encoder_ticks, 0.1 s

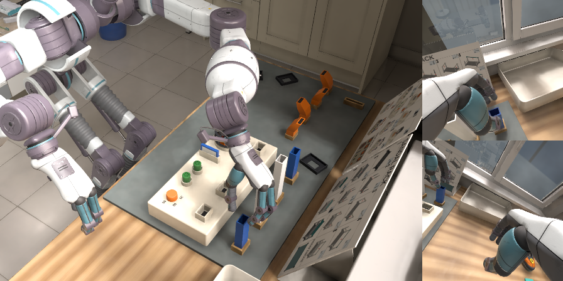R joints 143 92 -88 107 -103 77 -151, 641 -623 235, 0 0 -100, 97 -26 0, 45, tips 22 26 153, 30 90 155, 6 91 155. L joints 129 -8 -87 55 63 -62 76, 913 -362 163, 0 -34 -94, -100 0 0, 41, tips 21 -27 153, 34 -88 155, 9 -89 154. Torso joints 291. Base. Camera 1240 -1025 1077, -40 62 -68, 83 55 1
3670,3097,1051,3264,874,2919,335,45,22,26,153,30,90,155,6,91,155,3512,1957,1058,2673,2764,1339,2911,41,21,-27,153,34,-88,155,9,-89,154,291,0,0,2048

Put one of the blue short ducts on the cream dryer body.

3670,3097,1051,3264,874,2919,335,45,21,26,153,30,90,154,6,90,155,3506,1959,1055,2678,2758,1342,2916,40,21,-27,153,33,-86,155,9,-88,154,291,0,0,2048
